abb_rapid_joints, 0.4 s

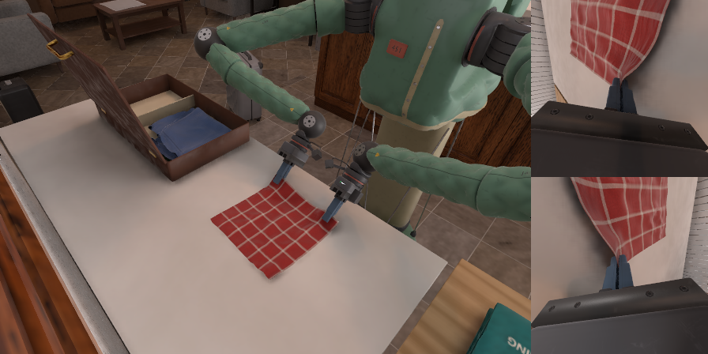R joints 74 46 -110 137 13 -85 14, 581 -123 32, 71 1 -71, 71 -1 70, 2. L joints 89 34 -127 135 17 -83 30, 585 82 29, 71 -2 -71, -71 0 -71, 2. Torso joints 686. Base. Camera 1146 394 736, -52 -53 -67, -72 69 1
T_ROB_R: MoveAbsJ [73.6,46.3,-110.4,137.1,12.7,-85.2,14.0], vmax, fine, tool0;
T_ROB_R: g_MoveTo 1.8;
T_ROB_L: MoveAbsJ [88.8,34.5,-126.5,135.1,17.1,-83.2,29.5], vmax, fine, tool0;
T_ROB_L: g_MoveTo 1.8;
Set_torso [685.5];
Set_base [0.0,0.0,0.0];

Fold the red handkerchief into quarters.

T_ROB_R: MoveAbsJ [77.3,47.0,-106.9,136.4,25.7,-82.7,10.1], vmax, fine, tool0;
T_ROB_R: g_MoveTo 0.0;
T_ROB_L: MoveAbsJ [92.8,36.0,-123.4,134.2,29.2,-77.5,24.5], vmax, fine, tool0;
T_ROB_L: g_MoveTo 1.6;
Set_base [0.1,0.0,0.0];
